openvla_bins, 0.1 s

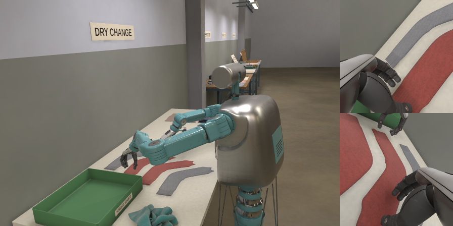R -19 244 1726, 5 96 26, -98 11 -19, 44, tips 15 17 124, 21 76 125, 4 76 126. L -228 309 1525, 5 97 25, 85 9 -51, 47, tips 15 -16 124, 21 -78 125, 4 -78 126. Base. Camera 1539, -5 -96 -26

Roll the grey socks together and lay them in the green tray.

128 133 130 128 127 128 117 128 128 128 128 128 128 128 128 128 127 134 130 128 128 128 123 128 128 128 128 128 128 128 128 128 128 128 128
